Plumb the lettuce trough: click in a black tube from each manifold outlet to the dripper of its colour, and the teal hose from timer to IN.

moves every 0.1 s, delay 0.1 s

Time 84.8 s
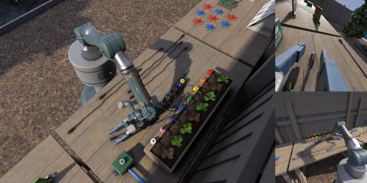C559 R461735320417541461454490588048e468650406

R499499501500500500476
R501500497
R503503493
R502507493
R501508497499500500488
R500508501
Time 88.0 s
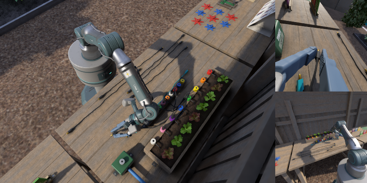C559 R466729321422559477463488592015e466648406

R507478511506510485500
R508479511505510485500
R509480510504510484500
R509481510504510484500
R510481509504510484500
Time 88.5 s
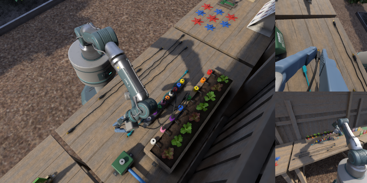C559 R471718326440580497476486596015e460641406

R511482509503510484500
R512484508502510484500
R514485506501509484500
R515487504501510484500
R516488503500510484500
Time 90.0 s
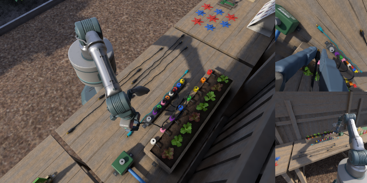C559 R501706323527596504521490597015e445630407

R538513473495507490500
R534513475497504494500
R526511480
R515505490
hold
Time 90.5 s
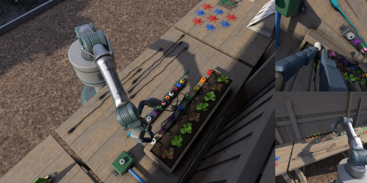C559 R519712310540591495530492595015e451643400

hold
hold
hold
R500502501
R500504502
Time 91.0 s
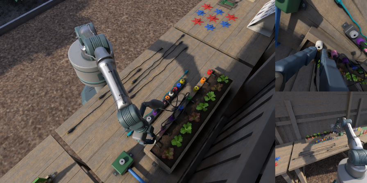C559 R520713310541591495530492595015e452645399

R499505502
R499504502
R500503501
R500504502499500500490
R500505502
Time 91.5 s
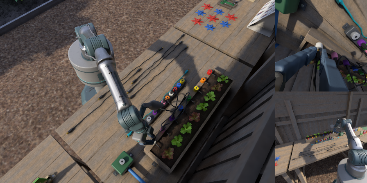C559 R520716310540591495530492595015e452646399

R500506502
R500509502
R500511502501500501500
R499515502502500502500
R499521503503500503500
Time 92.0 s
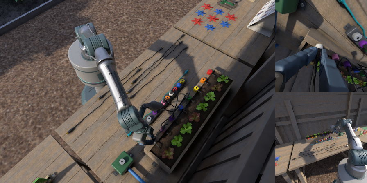C559 R520718310541591493530493595013e452645399

R499525503504500503500
R499525504
hold
R499524503
R499516503503500503500
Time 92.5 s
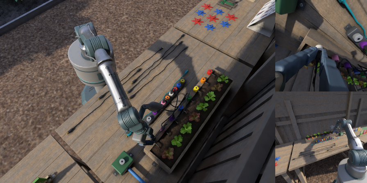C559 R520719310542591494530493595013e452647398

R500508502502500502500
R500502502501500502500
R500498502500500501500
R500497502
hold
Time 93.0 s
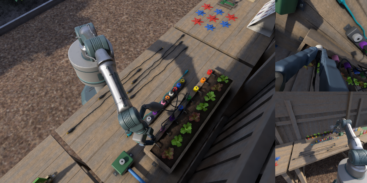C559 R520719310540591494530493595013e452646398

hold
R500497502499500500510
R500497502499500500506
hold
hold
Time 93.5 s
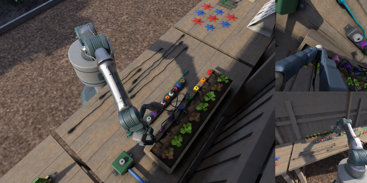C559 R520719310540591493530494595014e452645399

hold
hold
R496491502
R489476504
R481460507
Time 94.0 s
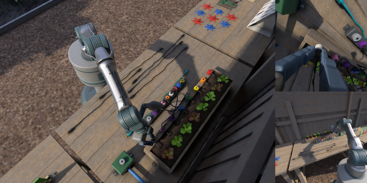C559 R519716310540591494530493595019e452644399

R477451511
R476450515
R475452519
R474456525
R474461531
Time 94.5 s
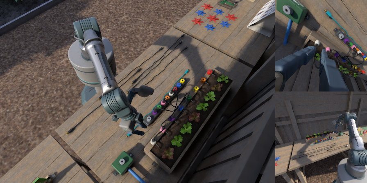C559 R506692316541591493530494595019e443629408

R476469535502497503529
R479478535504492508500
R484488532505489512500
R488495527505487514500
R490499525505487515500
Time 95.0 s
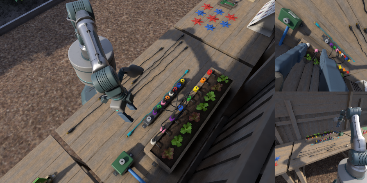C559 R495679333530595501520492598049e438616420

R491502524504487516500
R492503524503487516500
R492505524503487515500
R492507524502487515500
R493509525501487516500
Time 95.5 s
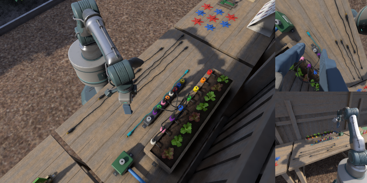C559 R490681345502599511498489599048e443616422

R494510525501487516500
R495511524500488515500
R495513523499488515500
R495514524498488515500
R496516524497488515500
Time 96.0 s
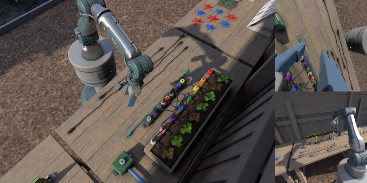C559 R487688357472596507478487597048e449614429

R497517523497488515500
R498518522496488514500
R497519521495488514500
R497520520494488514500
R498521520494488514500
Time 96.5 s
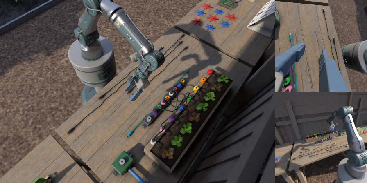C559 R485698369447584490460486591048e454611437

R499522519494488513500
R499522518493488512500
R499523517492488512500
R499524516491488512500
R499524514490489512500
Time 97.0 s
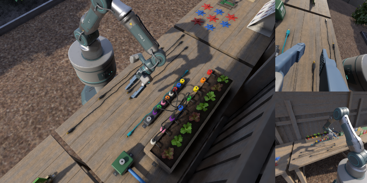C559 R485711378434567465444487582048e462612444

R500524512490489511500
R500526512489488510500
R500529511489488509500
R500531509491491507500
R499532506495495504500
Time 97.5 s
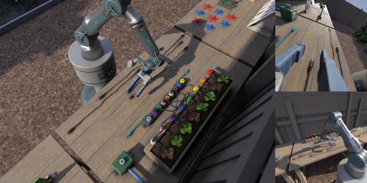C559 R485726385434544439429490570048e475620449

R499525504
R499512502
hold
hold
hold
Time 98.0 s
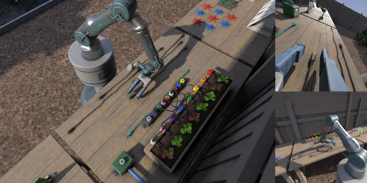C559 R485734386435540436428491568048e482627448

hold
R498499499
hold
hold
R498498500
hold
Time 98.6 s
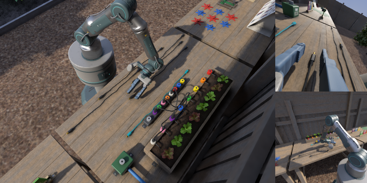C559 R485734386434541436428491568048e482627448

hold
R502501497500499500475
R505504495
R504508496
R501509498500500500481
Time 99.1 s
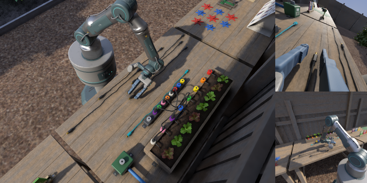C559 R486736384435540436427490568027e483628447

R499508500
R498507500
R499506500
R499505500
R499503501
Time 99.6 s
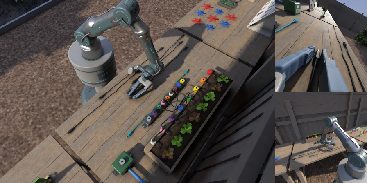C559 R487740384435540436427490568020e485631446

hold
hold
R499501500501500500490
hold
hold
hold
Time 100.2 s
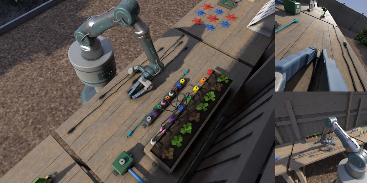C559 R487740384435540436427491568015e485632445

hold
R498501501500500500494
hold
R498501501501500499504
R498501501501500499500
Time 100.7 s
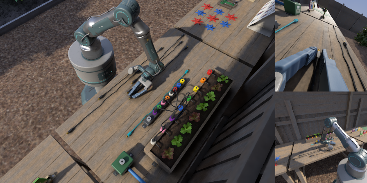C559 R487740384435540435427491568014e486632446

hold
hold
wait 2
R504488504503502498500
R509475506506505496500
R511469506508509494500
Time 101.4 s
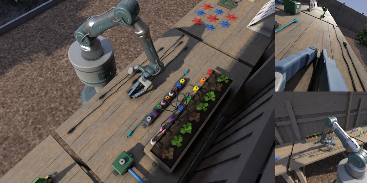C559 R487739384435542437428490568015e485630446

R510472503509512492500
R511474501510514490500
R512474500510514489500
R514474499509513489500
R515474499508513489500
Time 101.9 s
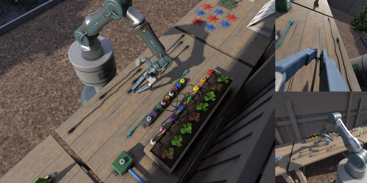C559 R494724386432561460442488581015e475621446

R516474498507513489500
R516474497507513488500
R517474497506513487500
R518475496505513487500
R519476495504513487500
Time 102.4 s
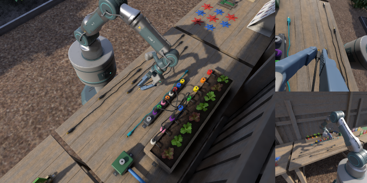C559 R504711385440579486461486591015e470619442

R520477494504514487500
R520478494503514486500
R521480493502513486500
R522481493501513486500
R523483492501513486500
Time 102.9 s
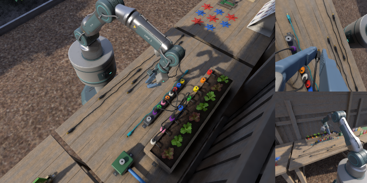C559 R515699382461592505481487597015e467620436

R522485491500514486500
R523487491500514486500
R523489491499514486500
R523491490498513486500
R524494490496513486500
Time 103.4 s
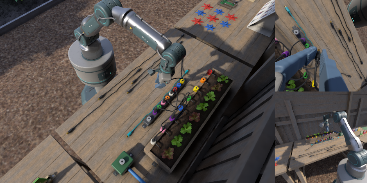C559 R528692377487598512504488599015e465621432

R524496489496514486500
R523500488496514486500
R522503487495514486500
R523506488494514487500
R523509488493514487500
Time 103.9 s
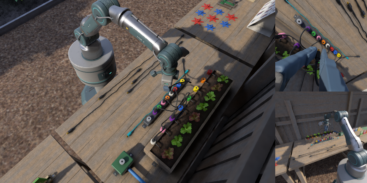C559 R541692370513599505527491596015e463619432

R523513487493514488500
R522517486492514488500
R524526484492512490500
R524533483493510492500
R521534484496506495500
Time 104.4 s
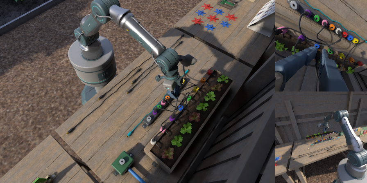C559 R554700363533594487549495587015e463619433

R515529488
R507516494499500499500
hold
hold
R499499501
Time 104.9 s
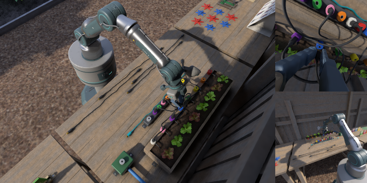C559 R561713357536592482553495584015e469625430

hold
R499501501
R498502502
R498504502500500499500
R499504501
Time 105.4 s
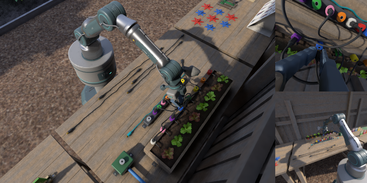C559 R561714358536592482553495584015e469625430

R499504501
R499504501
R499505501500500500490
R499505501
R500508501
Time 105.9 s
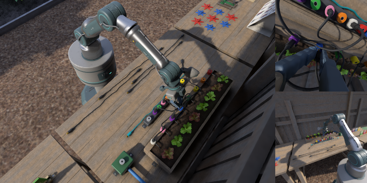C559 R561716358537591482553495584015e469626429

R500511501501500500500
R499515501503500501500
R498521501504500502500
R498523502504500503500
R497527503504500503500
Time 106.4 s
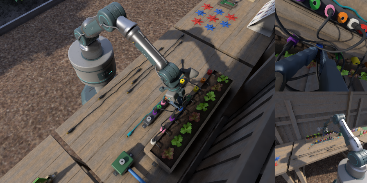C559 R561718358538591483553494584013e470627428

R497529503
R497528503504500504500
R498519502
R499510502503500502500
R500504502502500501500
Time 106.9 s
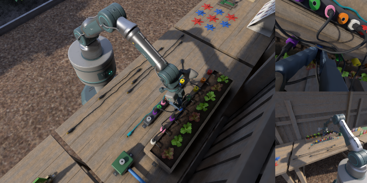C559 R561719358537591483553494584013e470628428

R500499501501500500500
R500497501500500499500
hold
hold
R500497501500500499510
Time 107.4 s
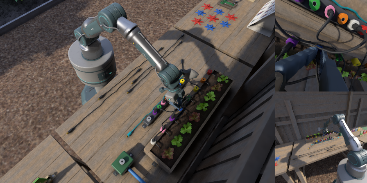C559 R561719358537591484553493584013e469627428

R500497501500500499506
hold
hold
R498496501
R493483504
R487468508
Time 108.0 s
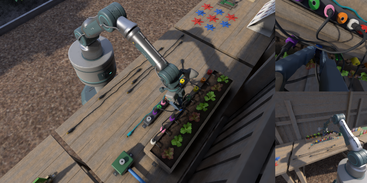C559 R561718358538591484553493584019e469626429

R482455513502502502500
R481452518504503504500
R484452524506505506500
R486454529509506508500
R491459537511508509500
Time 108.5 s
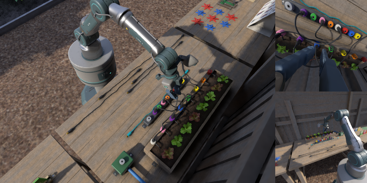C559 R553697366533593486557492582019e461616436

R495464543512509510500
R500472549514510510500
R504481552515510509529
R509492554515510509500
R513499556515510508500
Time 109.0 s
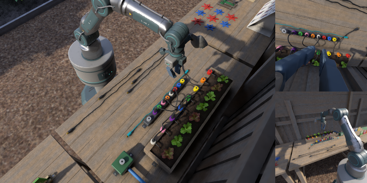C559 R552680388516599504572486568019e464615442

R516506555514510507500
R518512554514509506500
R519517552514509505500
R520521549514509505500
R520524547514510504500
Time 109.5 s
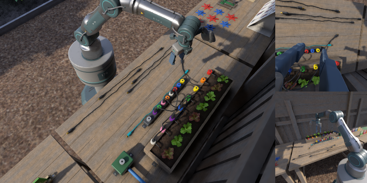C559 R560684417506596526585481549048e472619446

R520527545514510504500
R520529542514509503500
R520532540514510502500
R520534538514510502500
R519536536514510502500
